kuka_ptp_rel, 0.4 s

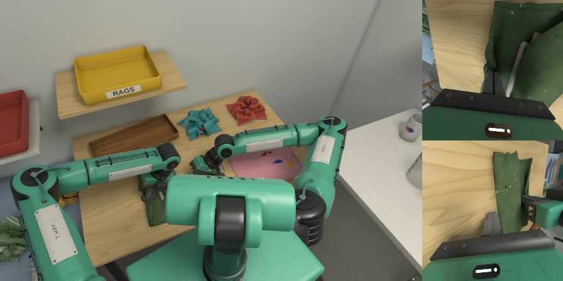R joints 73 62 -89 127 90 -44 -113, 463 -134 19, 11 66 -74, 11 74 67, 0. L joints 96 8 -107 101 90 -99 83, 495 19 20, 7 43 -90, -14 -89 -43, 2. Torso joints 620. Base. Camera -78 112 921, 57 -36 -74, -53 -85 1

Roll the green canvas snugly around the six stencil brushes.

L: PTP_REL {A1 -0.02, A2 -0.08, A3 0.04, A4 -0.12, A5 0.06, A6 -0.06, A7 -0.05}
L: GRIP(20.2)
